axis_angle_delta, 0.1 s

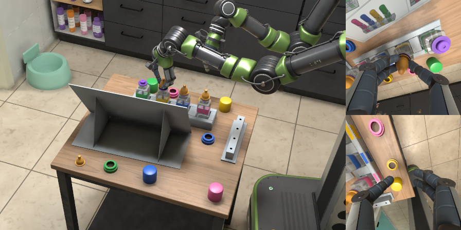R 522 -159 162, 0 0 -100, -43 -90 0, 39, tips 0 -28 145, 12 28 147, -12 27 147. L 704 -32 149, -4 4 -100, 74 -67 -6, 16, tips 0 17 144, 12 -16 146, -12 -17 146. Base. Camera 578 1404 1299, 4 -74 -68, -99 -10 4

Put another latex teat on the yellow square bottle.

right position: 0.1 0.0 -0.1; gripper: 3.9; index: 0.0 0.0 0.0; middle: 0.0 0.0 0.0
left position: 0.0 0.0 -0.7; rotation: 0.28 0.96 -0.01 0.3; gripper: 0.0; thumb: 0.0 -0.6 -0.2; index: 0.0 0.8 -0.3; middle: 0.0 0.7 -0.2
base: 0.0 0.0 0.0
